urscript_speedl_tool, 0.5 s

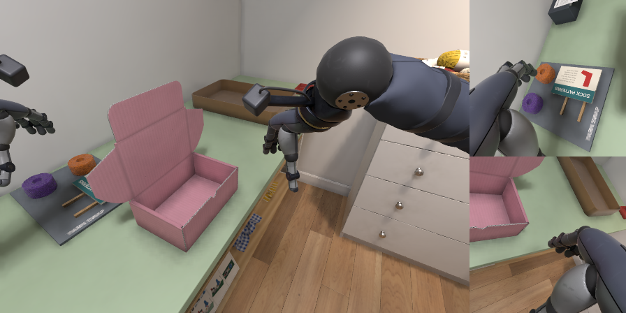R 87 264 351, 0 100 0, -24 0 97, 96, tips 15 -12 123, 21 106 124, 4 106 125, -13 107 122, -28 104 102. L -367 240 341, 0 100 0, 24 0 -97, 96, tips 15 36 106, 21 -130 107, 4 -131 108, -13 -131 105, -30 -123 86. Base. Head -14 35. Camera 1270, 0 57 82, 100 0 0

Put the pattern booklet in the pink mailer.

speedl(in_tool([-0.016, 0.000, 0.000, 0.00, 0.00, 0.00]), a=5) # right
rq_move(0) # right
set_thumb([0.000, 0.000, 0.000]) # right
set_index([0.000, 0.000, 0.000]) # right
set_middle([0.000, 0.000, 0.000]) # right
set_ring([0.000, 0.000, 0.000]) # right
set_little([0.000, 0.000, 0.000]) # right
speedl(in_tool([0.004, -0.026, 0.023, 0.00, 0.00, 0.09]), a=5) # left
rq_move(0) # left
set_thumb([0.000, -0.019, 0.018]) # left
set_index([0.000, 0.024, 0.020]) # left
set_middle([0.000, 0.024, 0.021]) # left
set_ring([0.000, 0.024, 0.020]) # left
set_little([0.006, 0.026, 0.025]) # left
set_base([0.000, 0.000, 0.000])
set_head([0.00, 0.00])
